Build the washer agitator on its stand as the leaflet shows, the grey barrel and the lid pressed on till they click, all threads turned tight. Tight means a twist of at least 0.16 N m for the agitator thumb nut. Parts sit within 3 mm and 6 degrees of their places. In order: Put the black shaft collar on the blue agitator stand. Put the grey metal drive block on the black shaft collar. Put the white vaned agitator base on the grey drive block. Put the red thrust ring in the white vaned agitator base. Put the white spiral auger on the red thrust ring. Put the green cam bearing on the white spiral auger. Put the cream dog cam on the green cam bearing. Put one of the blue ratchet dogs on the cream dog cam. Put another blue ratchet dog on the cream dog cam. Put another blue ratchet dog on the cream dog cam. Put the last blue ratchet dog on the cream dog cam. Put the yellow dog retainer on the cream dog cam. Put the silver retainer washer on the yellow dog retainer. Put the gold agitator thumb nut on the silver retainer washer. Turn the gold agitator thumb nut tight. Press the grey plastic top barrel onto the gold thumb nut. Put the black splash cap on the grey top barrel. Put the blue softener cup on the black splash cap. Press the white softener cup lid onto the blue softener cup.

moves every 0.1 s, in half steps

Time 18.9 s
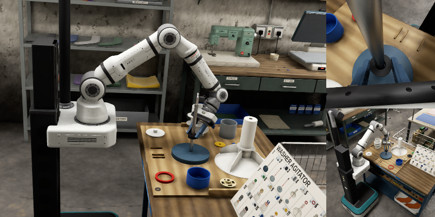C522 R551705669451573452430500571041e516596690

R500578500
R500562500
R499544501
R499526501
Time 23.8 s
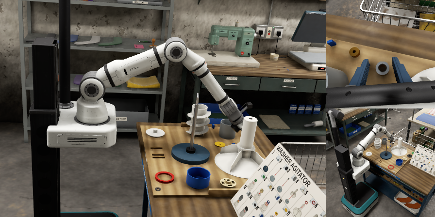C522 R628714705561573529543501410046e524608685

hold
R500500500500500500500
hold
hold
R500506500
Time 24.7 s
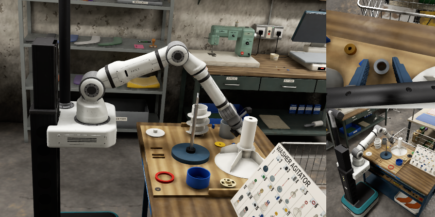C522 R628722705561574529542500409046e526612685

R499528499
R499514499
R500508500500500500479
hold
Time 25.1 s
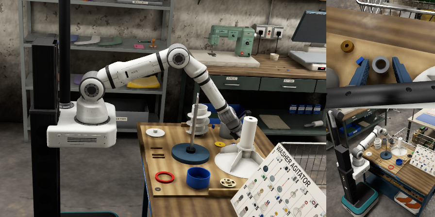C522 R628725705561574529542500409046e527614685

hold
hold
hold
hold
hold
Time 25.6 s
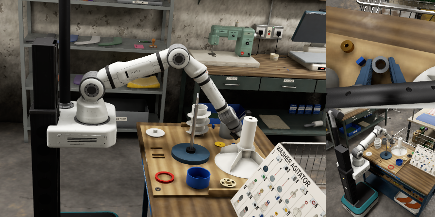C522 R628725705561574529542500409031e527615685

R499490499500500500493
R497474500500500500504
R494434497
R489396494
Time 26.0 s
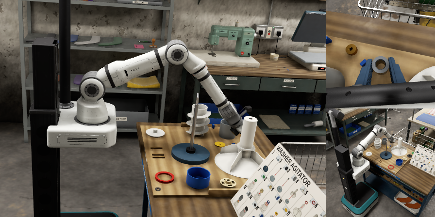C522 R628716705561573529542500409031e525610685

R474372489
R459372482
R445378476500500500500
R432384469
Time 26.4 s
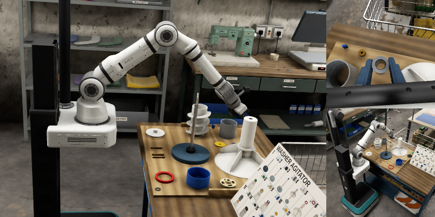C522 R618690700562573529542500409031e512590683

R418394464
R411402459
R405410457
R401414455
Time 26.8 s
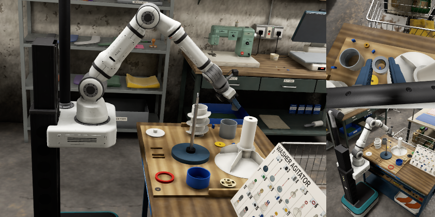C522 R600669692562573529542500409031e492572679

R397420454
R395424452
R394426451
R392428450
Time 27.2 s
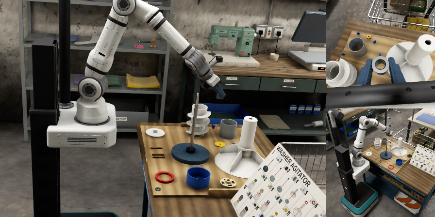C522 R578653682562573529542500409031e468560677

R389432450
R392438452
R408458459
R431480468
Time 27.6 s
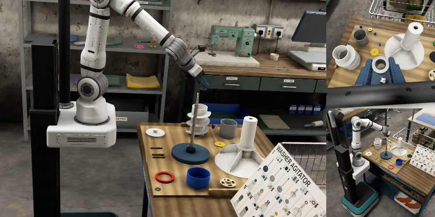C522 R557643673562573529542500409031e445555678

R460500480
R483508492
R494510497
R499508499
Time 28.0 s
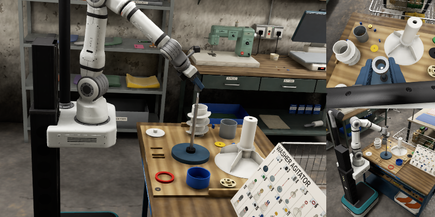C522 R554644671562573529542500409031e441555679

hold
R500502500
hold
hold
R501504501
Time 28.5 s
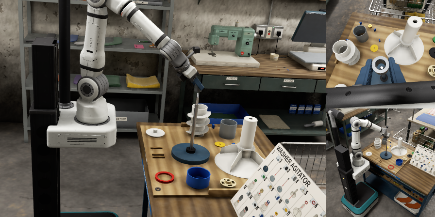C522 R554644671562573529542500409031e441555679

R501512501
R501524501
R500532500
R499538499
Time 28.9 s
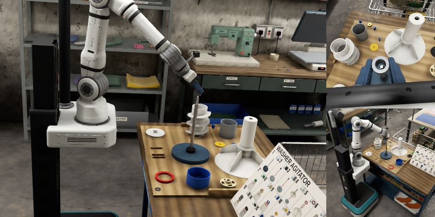C522 R554650671562573529542500409031e444555678

R499542499
R500542500
R500542500
R500544500
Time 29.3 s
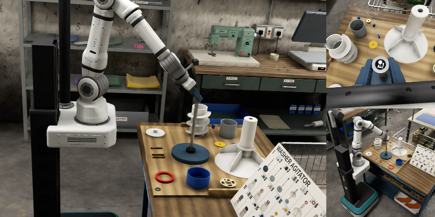C522 R554659671562573529542500409031e449556676

R500550500
R500564500
R500580500
R500586500
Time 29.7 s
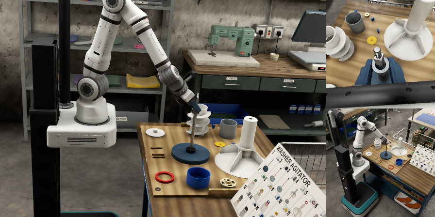C522 R554673671561573529542501409031e459558673

R500588500
R500588500
R500588500
R499588499
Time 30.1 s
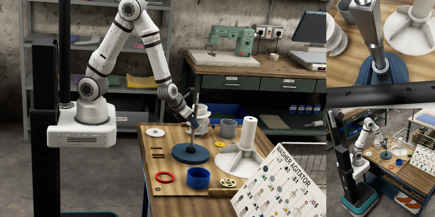C522 R554692671561573529542501409031e476564668

R499588499
R500586500
R500582500
R500568500
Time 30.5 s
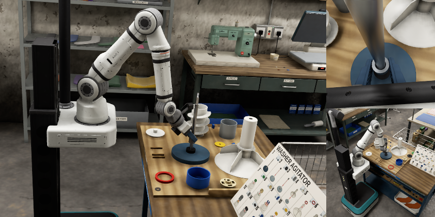C522 R554709671561573529542501409031e493575662

R500550500
R499530501
R499518501
R499510499
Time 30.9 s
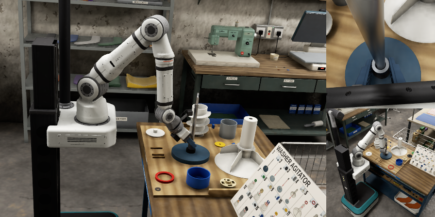C522 R554716671561573529542501409031e500581660

R499506499
R500502500
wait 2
R500500500500500500510
hold
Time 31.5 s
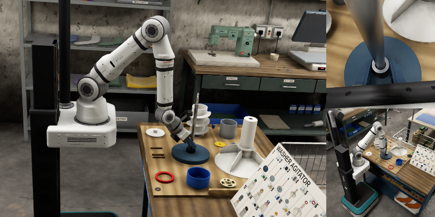C522 R554716671561573529542501409031e501582660

hold
hold
hold
hold
R497496500
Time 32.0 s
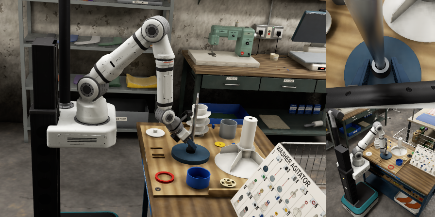C522 R554716671561573529542501409041e501582660

R492490497
R480478492500496500500
R469462486500492500500
R465450482500484500533
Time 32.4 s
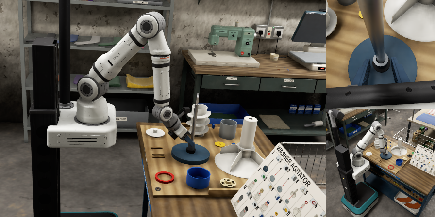C522 R549710669560573532546501411041e496578659

R467446482500474500500
R476448479500466500500
R487448479500462500500
R497448480500458500500
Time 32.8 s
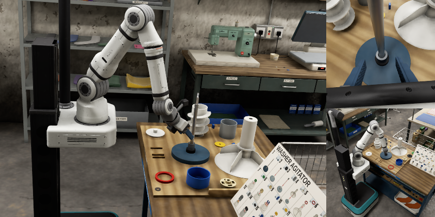C522 R545699665551573545566500425063e484571656

R506448480500452500500
R518448479500444500500
R530446479500436500500
R537448480499430501500
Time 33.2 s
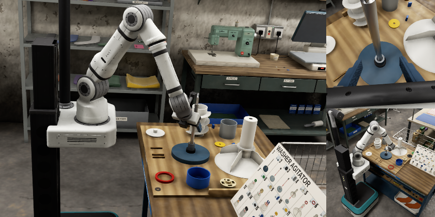C522 R550688660529573562591500458074e483571653

R541454481499428501500
R544460484496430501500
R548464486492430500500
R549466487484430499500
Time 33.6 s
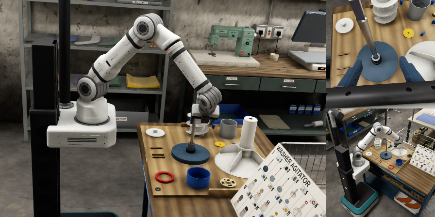C522 R559679657495576565600500508074e494579652

R552468487477432497500
R556470486472436492500
R559472488469438486500
R564474490469440480500
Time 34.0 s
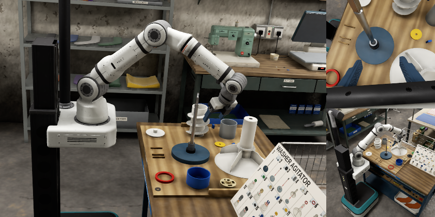C522 R571673654475588540585500552074e504585657

R571474491467442476500
R576474494467446470500
R586472498467448465500
R599470505466458458500
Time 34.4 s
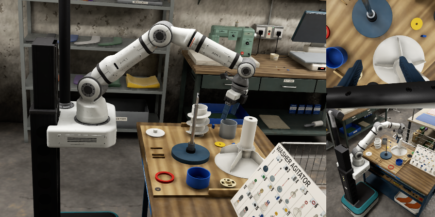C522 R588668653486599510559500581074e508587665

R619468514466476452500
R617474521470490453500
R596492522479498465500
R562508519487500479500
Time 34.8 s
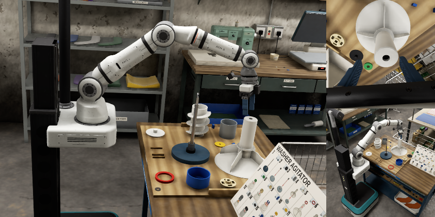C522 R610664657514599491552501585074e510589672

R530512510494500489500
R507508501
hold
hold
